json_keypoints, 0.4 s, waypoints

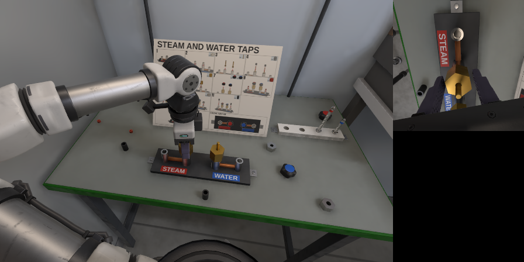R 591 94 91, 0 0 -100, 98 20 0, 47. Base. Head 8 46. Camera 250 12 515, 69 10 -72, 15 -99 0
{"arm": {"points": [590.7, 93.9, 210.8, 557.8, 87.4, 90.7, 623.8, 100.5, 90.8]}, "base": [0.0, 0.0, 0.000], "head": [0.148, 0.801]}

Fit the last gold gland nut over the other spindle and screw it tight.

{"arm": {"points": [590.7, 94.0, 210.7, 566.6, 89.2, 90.7, 615.0, 98.9, 90.8]}, "base": [-0.2, -0.2, 0.000]}
